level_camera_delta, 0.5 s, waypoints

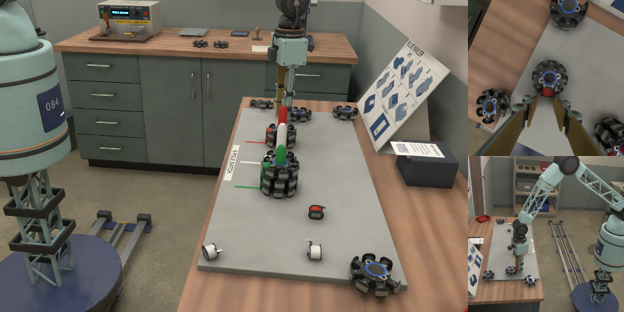R 167 489 1257, -1 100 0, 22 0 -97, 40. Base. Camera 1384, 1 46 89, 100 -1 0

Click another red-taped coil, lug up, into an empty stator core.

R507476501500501499460 B500500500
